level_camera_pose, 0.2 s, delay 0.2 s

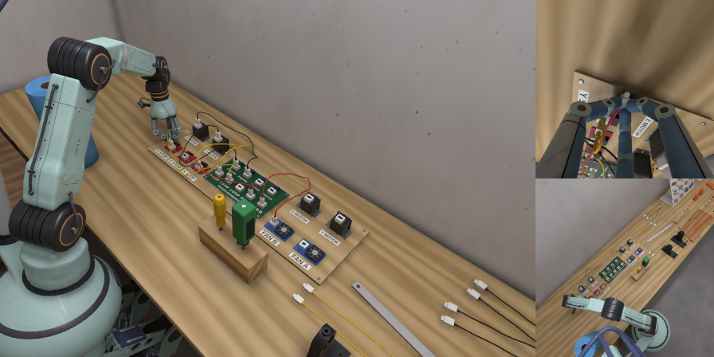R -320 791 1041, 9 99 -11, 79 0 61, 7, tips 0 -13 145, 7 7 144, -9 6 145. Base. Camera 1679, 3 69 73, 100 -4 0
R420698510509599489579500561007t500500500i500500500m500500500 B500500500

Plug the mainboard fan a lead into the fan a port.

R420693510509599492577498563000t500507497i495495497m508495496
